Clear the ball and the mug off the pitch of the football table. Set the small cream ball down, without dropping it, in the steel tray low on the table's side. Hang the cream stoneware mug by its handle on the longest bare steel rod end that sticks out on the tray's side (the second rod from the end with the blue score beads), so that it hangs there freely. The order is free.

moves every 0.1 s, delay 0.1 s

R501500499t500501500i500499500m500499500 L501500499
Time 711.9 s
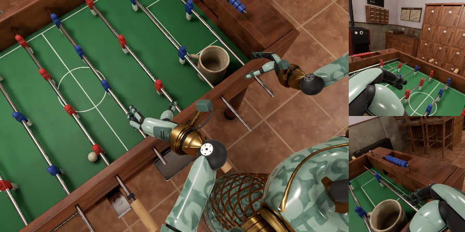C572 R560691352419557514536528589081t513490603i518589604m503590605e636642338 L489652303488562577599500516081t513510603i518411604m503411605e501631220

R500501501502496498500t500509501i500491501m500491500 L492508497504498498500
R499503504505490495500t500511501i500487501m500488500 L478521495510496494500
R497505505508487492500t500515501i500486501m500488500 L469530492513494491500
R497506506508486491500t500512500i500488500m500488500 L467534489514493491500
R497506506508486492500t500512500i500489500m500488500 L468537485514492491500
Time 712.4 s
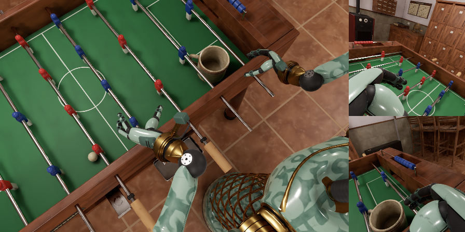C572 R559694354424564506521516596057t513504605i518573606m503576605e638642338 L477663301488549586596485522081t513510603i518411604m503411605e496643214

R498505506508486492500t500512500i500490500m500488500 L471539482513492491500
R499505505508486492500t500507500i500497500 L480529486509494494500
R499505506508486492500t501512498i500493499m500497499 L492512493504496498500
R499506507508486492500t500501500i500496500m500496500
R499506507508486492500t500501500i500498500m500498500
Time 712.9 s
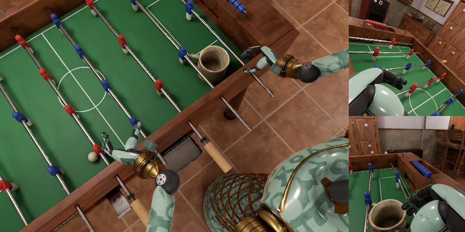C572 R558697357434575497495500600032t513519604i518562605m503564605e638642337 L467675295483538591592473528081t513510603i518411604m503411605e495654208

R498506506507486492500t501514497i500490498m500493499
R497505505507486492500t500501500i500499500m500498500
R497505505508486492500t501512497i500491498m500496499
R498505505508486492500t499493502i500504501m500501501
R498505505508486492500
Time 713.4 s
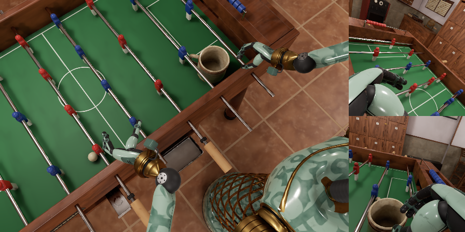C572 R556701361449586493467489594019t514525603i518555604m504559605e635639337 L467675296483538591592473528081t513510603i518411604m503411605e495654208

R498505505508486492500
R498506505508486492500t500497500m500501500
R498506506508486492500
R498506506508486492500
R498506505508487492500
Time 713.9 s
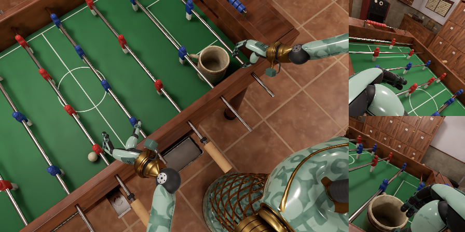C572 R555704364463593494443483581029t513518604i518560605m503561605e629636337 L467675296483538591592473528081t513510603i518411604m503411605e495654208

R498506505508487492500
R497505505508486492500
R498505505507486492500
R498506504507486492500
R498506504508486492500
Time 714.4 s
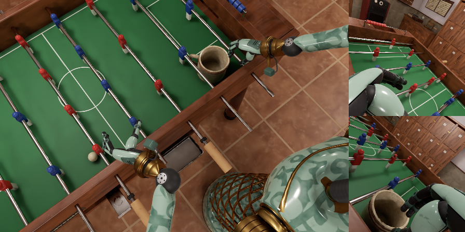C572 R553708367481598501420484557030t513518604i518560605m503561605e619634336 L467675296483538591592473528081t513510603i518411604m503411605e495654208

R498506505508486492500
R498506505508486492500
R498506504508486492500
R498506504508486492500
R498506505508486492500
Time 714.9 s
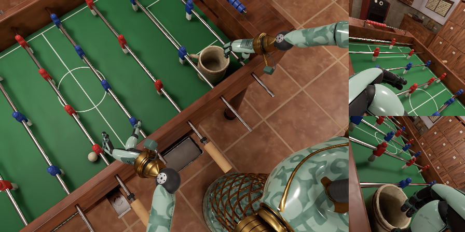C572 R552711370494599512406490534030t513518604i518560605m503561605e613634336 L467675296483538591592473528081t513510603i518411604m503411605e495654208

R498507505508486492500
R499507504508486492500
R500505503506490494500
hold
hold
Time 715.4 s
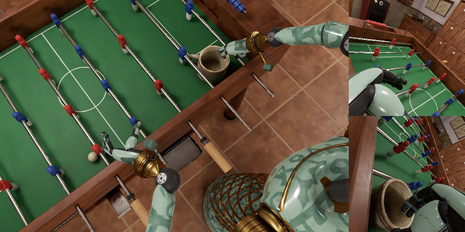C572 R551714373503597524401501511030t513518604i518560605m503561605e606637336 L467675296483538591592473528081t513510603i518411604m503411605e495654208

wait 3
R503500499 L503499499
hold
hold
R502501499
R501512500
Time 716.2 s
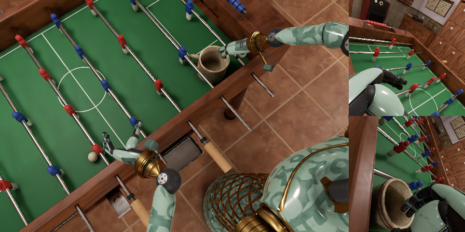C572 R551714373503597524401500511030t513518604i518560605m503561605e607636336 L468675295483538591592473528081t513510603i518411604m503411605e495654207

R501523500
R501525500
R502522500
R502517500
R502513499
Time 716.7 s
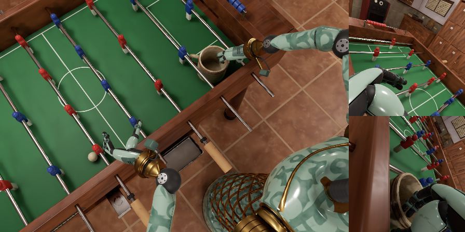C572 R551724373503597524401500511030t513518604i518560605m503561605e606644340 L468675296483538591592473528081t513510603i518411604m503411605e495654208

R502507499
R502502499
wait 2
Rt500504500i500496500m500496500
Rt500505500i500495500m500495500
Ri500495500m500495500
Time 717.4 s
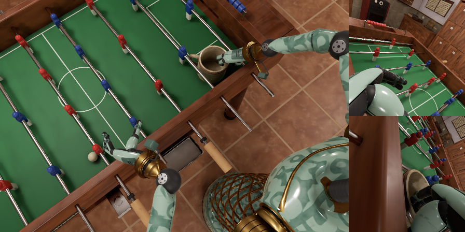C572 R551728373503597524401500511029t513519604i518560605m503560605e606647341 L468675295483538591592473528081t513510603i518411604m503411605e495654207

Rt500504500i500495500m500495500
Rt500504500i500495500m500495500
Ri500495500m500495500
Rt500503500i500494500m500495500
Rt500504500i500494500m500500499
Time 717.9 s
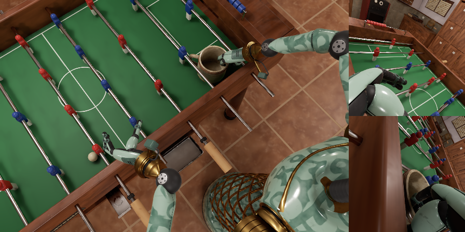C572 R551728373503597524401500511014t513525604i518552606m503553606e606647341 L468675295483538591592473528081t513510603i518411604m503411605e495654207

Rt500504500i500494499m500500499
Rt500504500i500499499
Rt500504500
Rt500504500
Rt500504500
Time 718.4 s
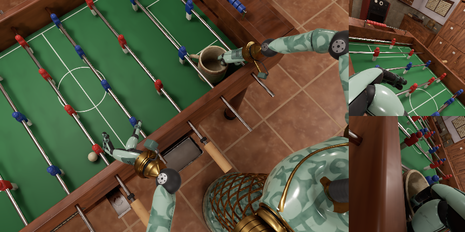C572 R551728373503597524401500511007t513530604i518548605m503552605e607647341 L468675295483538591592473528081t513510603i518411604m503411605e495654207

Rt499504500i499500500
Rt499504500i499500500
Rt500507497i500495498m500498499
Rt502514493i500489496m500495498
Rt503520489i500485493m500493497
R501499499500500501500i499486494
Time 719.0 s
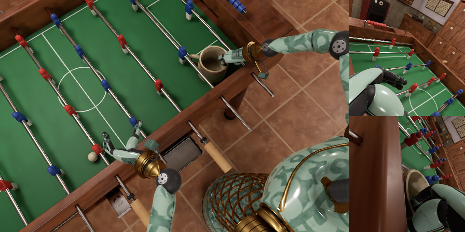C572 R551728373503597524401500511002t513536604i518548605m503552605e606647341 L468675295483538591592473528081t513510603i518411604m503411605e495654207

R503495499500499506500t503519491
R505491499501497512500 L502499499
R506490500502496514500
R506489501502496515500t503518492
R506488501501497515500
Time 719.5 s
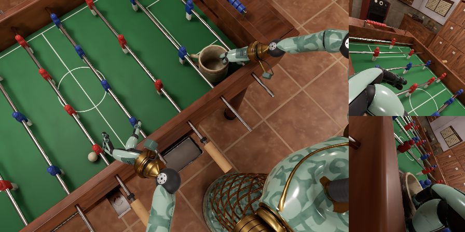C572 R552725374485596525402483507000t512537603i518547605m503551605e622654344 L468674296483538591592473528081t513510603i518411604m503411605e495654207

R505486500502497514500
R503478499502497513500m501492497
R502472498501497511500
R501481498501498507500
R500493498
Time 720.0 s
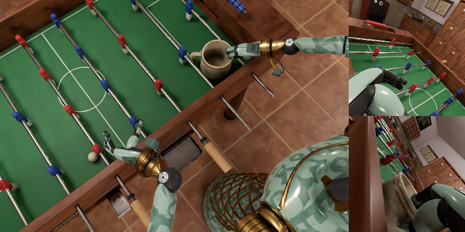C572 R553716375465590526407463502001t511536603i518547604m504552605e634659343 L468674296483538591592473528081t513510603i518411604m503411605e495654207

Rt506518491i499489495m500491495
hold
R501498498
R501494498e498496501 L501496498e499495503
R501487498t507518492e497490501 L501489498e499488503
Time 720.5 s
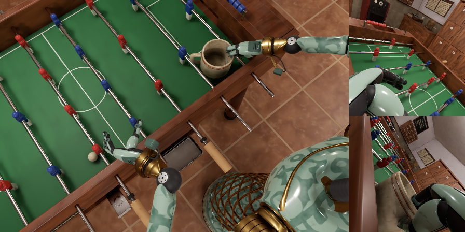C572 R553714374463589527408461501001t511536603i517546604m504552605e635659343 L468674296483538591592473528081t513510603i518411604m503411605e495653207

R501480498e497484501 L501482498e499481503
R501474498e498479501 L501476498e499477503
R501471498e498476500 L501473498e499474503
R501473498t508518492m499490495e497477501 L501474499e499474503
R501475499e497479501 L501476499e499475504
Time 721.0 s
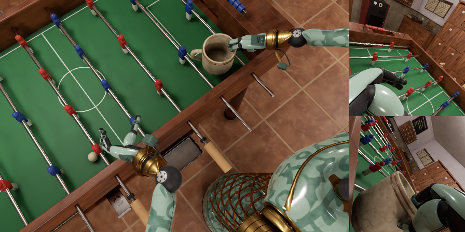C572 R553702374463589527408461501001t511536603i517546604m505553605e635646343 L468662296483538591592473528081t513510603i518411604m503411605e495642207

R501477499500500502500e498481501 L501478499e499476503
R501478499t509519492e498482501 L501480499e499477503
R502478498e498482501 L501480498e499477503
R502478498e497482501 L502480498e499477503
R501482498e497485501 L502483498e499478503
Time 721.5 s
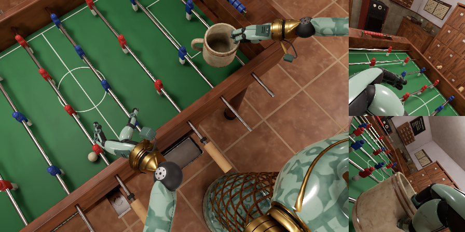C572 R552692374462589526408460501001t511536603i517546604m503552605e635637343 L468652296483538591592473528081t513510603i518411604m503411605e495632207

R501489498e496492502 L501490498e499484503
Re498499501
hold
hold
R501497499
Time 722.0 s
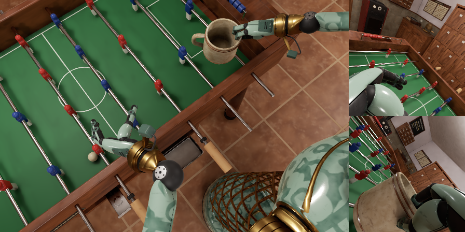C572 R553687374462589526408460501001t511536604i517546604m503552605e635632343 L468647296483538591592473528081t513510603i518411604m503411605e495627207

hold
R506500493500497501500t509519491i499489496
R517505481500493501500
R526509472500489501500
R531510467500487501500
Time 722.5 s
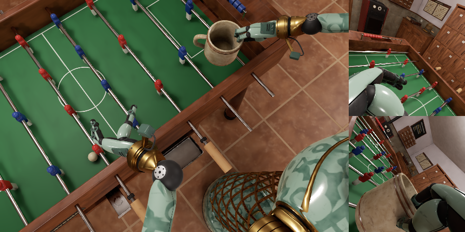C572 R555689371461589524408460496001t512536604i517547605m503552605e638633342 L467647296483538591592473528081t513510603i518411604m503411605e495627207

R533509464500486500500
R534506462500485500500
R534503461500485501500
R534501460500486501500 L500500499
R534501459499488500500
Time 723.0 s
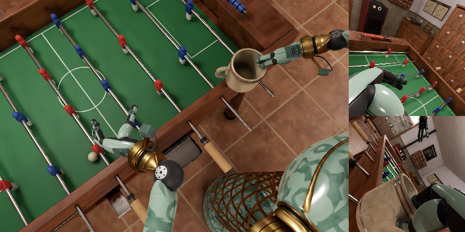C572 R573693352455588514412460472001t513536604i517547605m503551605e655637333 L468647296483538591592473528081t513510603i518411604m503411605e495627207

R534501457499490500500
R533501457499492500500
R533502457499492500500
R531502460499493500500
R527501465499494500500
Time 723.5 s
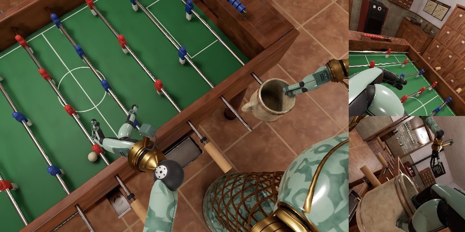C572 R591695329454588507419461457001t513536604i517547605m503551605e671645312 L468647296483538591592473528081t513510603i518411604m503411605e495626208

R519500475499495500500
R509500488
hold
hold
hold
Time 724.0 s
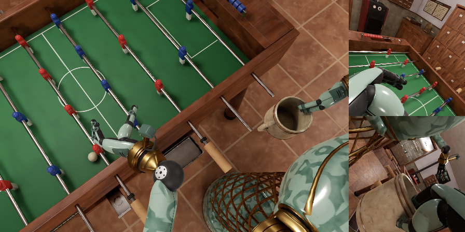C572 R599695319454589503421461452001t513536604i517547605m503551605e675645300 L468647296483538591592473528081t513510603i518411604m503411605e495626208

hold
R501498497499500501500
R501498496
R500499497
hold
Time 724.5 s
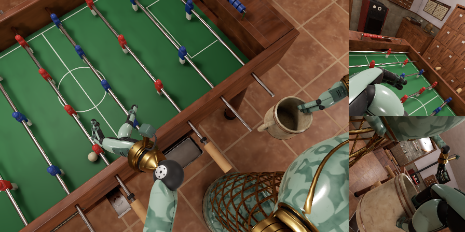C572 R599695318454589503421461452001t513536604i517547605m503551605e676645300 L468647296483538591592473528081t513510603i518411604m503411605e495626208

hold
Rt508518492i500488495m501491495
hold
R501502498e500505500 L501503498e500503501
R501509498e500512500 L501510498e500510501
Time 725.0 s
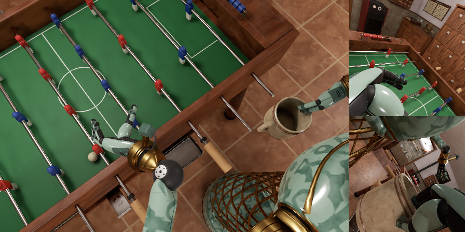C572 R599695318454589503421461452001t513535604i517547605m504551605e675645300 L468647296483538591592473528081t513510603i518411604m503411605e495626208

R501516499e500519500 L500517499e500517501
R500521499e499524501 L500523499e499522501
R500526499e499524503 L501527499e499523501
R501526499e499523503 L501527499e499522501
R501521499e500522501 L500522499e500521501
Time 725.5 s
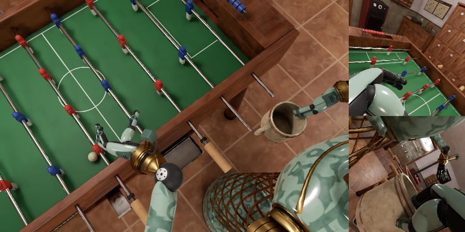C572 R599708318454589503421461453001t513535604i517547605m504551605e675658300 L468659296483538591592473528081t513510603i518411604m503411605e495638208

R501520499e500522501 L501521498e500521500
R501521498e500523501 L501522498e500521501
R500520498e500523500 L501522499e500521501
R500518499e500523500 L500519499e500521501
R500514500e500521499 L500515499e500520501
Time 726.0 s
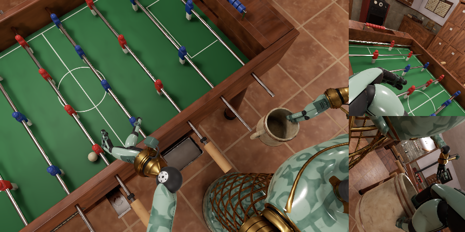C572 R599719318454589503421461452001t513535604i517547605m504551605e675668300 L468670296483538591592473528081t513510603i518411604m503411605e495648208

R501507499e500514498 L500508499
hold
hold
hold
hold
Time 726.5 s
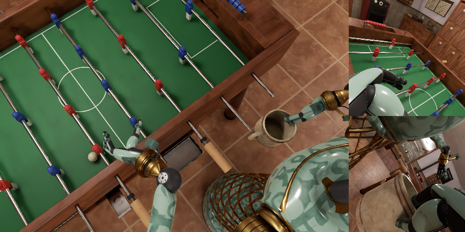C572 R599723318454589503421461452001t513535604i517547605m504551605e676673299 L468674296483538591592473528081t513510603i518411604m503411605e495654208

hold
Re499494506
Re499486511
Rm500490495e498482514
Re497482515
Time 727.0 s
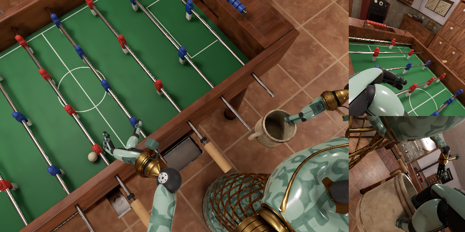C572 R599723318454589503421461452001t513535604i517547605m504551605e675670301 L468674296483538591592473528081t513510603i518411604m503411605e495654208

Re496483514 Le500499501
Re495485512
Re495486511
Re495487511
Re495489510
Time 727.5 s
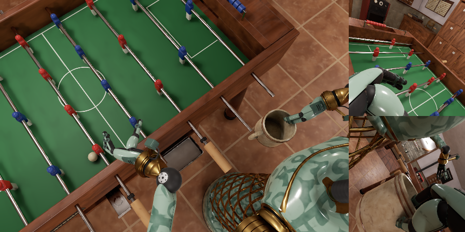C572 R599723318454589503421461452001t513535604i517547605m504551605e673659310 L468675296483538591592473528081t513510603i518411604m503411605e495653208

Re494491510
Re494490510
Re494491509
Re494491509
Re493493509
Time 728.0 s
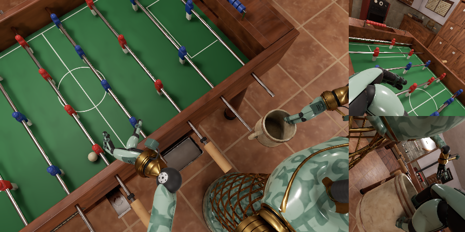C572 R599723318454589503421461452001t513535604i517547605m504551605e670655314 L468674296483538591592473528081t513510603i518411604m503411605e495653208

Re493493509
Re492494509
R499500503500498501500
R496501508500494501500
R493501511500494501500
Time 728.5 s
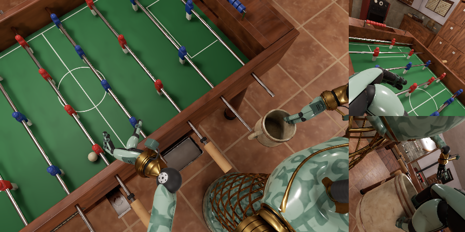C572 R599723319454589502422461451001t513535604i517547605m504551605e667651318 L468675296483538591592473528081t513510603i518411604m503411605e495654208

R491501512500497501500 L501500499
R490500513499501501500
R489499513500505501500
R487499514500507501500
R486498515500507501500
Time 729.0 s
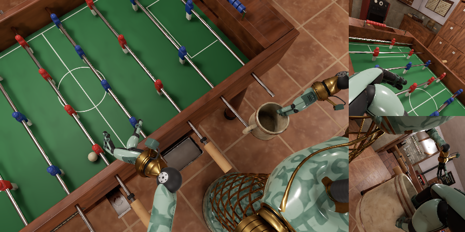C572 R593724326454589501423460449001t513535604i517547605m504551605e665657322 L468675296483538591592473528081t513510603i518411604m503411605e495654208

R488504513499506502500
R493512509498504505500
R497518504498502508500
R499520501498501510500
R499522499497500511500
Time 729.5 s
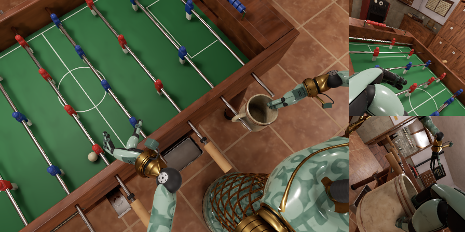C572 R588729333449586503422455457001t513535604i517547605m504550605e663666325 L468675296483538591592473528081t513510603i518411604m503411605e495654208

R498523497497500511500
R496523497496500511500t506518492m500492495e491534499
R494522497496500511500e489535497
R493522496497501510500e486535497
R491521497497501510500
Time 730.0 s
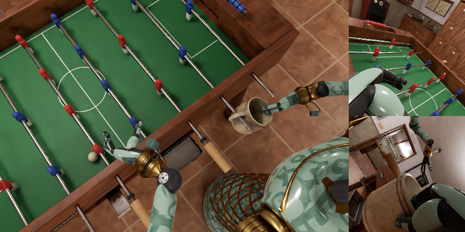C572 R584743332430571497435435461000t514535604i517547605m504550604e657686326 L468674296483538591592473528081t513510603i518411604m503411605e495653208

R490520496496500510500
R489519495497500510500
R487518495497501510500
R486518495497501510500
R489512496498500507500
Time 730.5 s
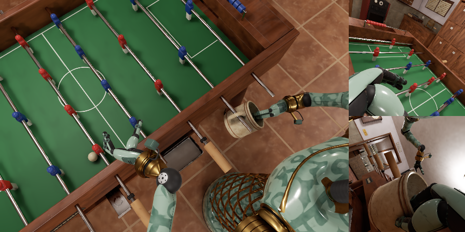C572 R577753329417555493450420466000t514535604i517547605m504549603e643704322 L468675296483538591592473528081t513510603i518411604m503411605e495653208

R496505498t504517492m500494498
hold
hold
Rt503513495i500491497m500496498
R501501500t501504499i500497499m500499499
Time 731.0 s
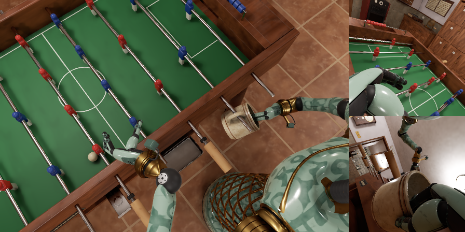C572 R575755328415551492453418467000t514535604i517547605m504549603e641706321 L468675295483538591592473528081t513510603i518411604m503411605e495654208

Rt500499500i500501500m500501500
Rt500498500i500502500m500502500
Rt500497500i500503500m500503500
Rt500495500i500504500m500504500
Rt500486500i500512500m500512501
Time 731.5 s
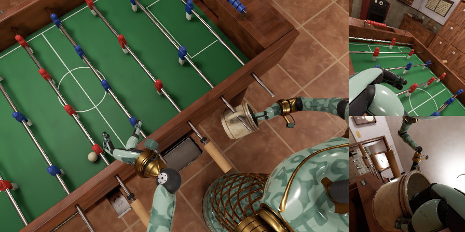C572 R575755329415552492453418467005t514533604i517550605m504551604e641706321 L468675296483538591592473528081t513510603i518411604m503411605e495653208

Rt499487500i500510500m500510501
Rm500505501
Rt499495500i501502500
hold
hold
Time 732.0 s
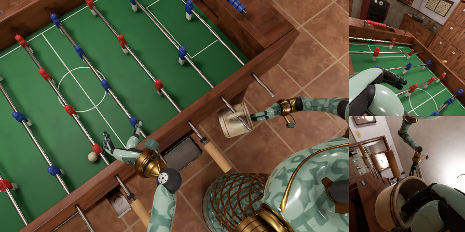C572 R575755329415552492453418467029t513519604i517561605m504561605e641706321 L468675296483538591592473528081t513510603i518411604m503411605e495653208

R503499500
R510496501
R518492504
R526489506
R532488507
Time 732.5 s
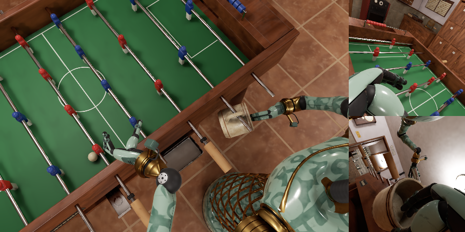C572 R579753330415552492453418467029t513518604i518561605m504560605e644704321 L468675296483538591592473528081t513510603i518411604m503411605e495654208

R537488508
R536489507
R521494504
R506498500
hold
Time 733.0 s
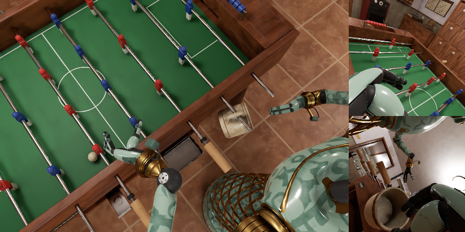C572 R596748334415552492453418467029t513518604i518560605m504560605e651698322 L468674296483538591592473528081t513510603i518411604m503411605e495653208

R500500499
hold
hold
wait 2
R500500500
hold
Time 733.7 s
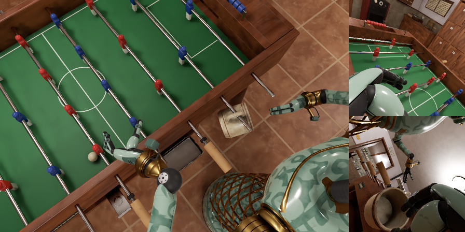C572 R596748334415552492453418467029t513518604i518560605m504560605e651698322 L468674296483538591592473528081t513510603i518411604m503411605e495653208

R500500500
hold
hold
L500503497500500499500t500499500i500501500m500501500
L497518487503499495500t500491501i500509501m500509500
L494534477505498492500t500489501i500513501m500512500
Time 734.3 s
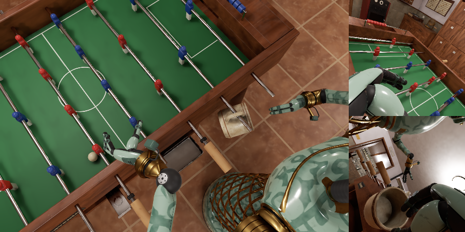C572 R596748334415552492453418467029t513518604i518560605m504560605e651698322 L467678294484537591591470528081t513508604i518414605m503413605e495657205

L494539470505497491500t500492501i500507501m500512500
L496539467505496491500t500495500i500505500m500505500
L499537466504495492500t500496500m500501500
L501535464503494493500t500482500i500512500m500504500
L503532462502493494500t500495500i500502500m500502500
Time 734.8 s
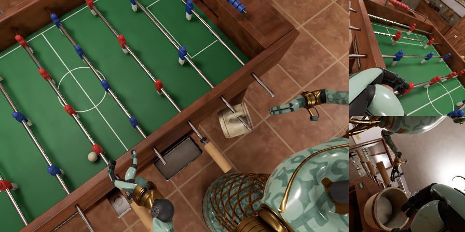C572 R595748334415552492453418467029t513518604i518560605m504560605e651698322 L465699276482531593582453532058t513495605i518426606m503423605e507676190

L505529461501493495500t501482499i500511500m500508500
L507526459500493496500t500507500i500495500m500499500
L509523457499493497500
L512520456498492498500
L514518456497492499500m500499500e539492485
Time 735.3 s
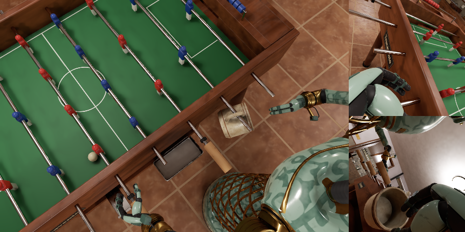C572 R595748334415552492453418467029t513518604i518560605m504560605e651698322 L469713253471533590574448543057t513495605i518425606m503425605e530683178

L516518458496493499500e534483487
L518519463496493499500e529482491
L516523480497495500500e518496497
L513527497e507510502
L509522506e500512503
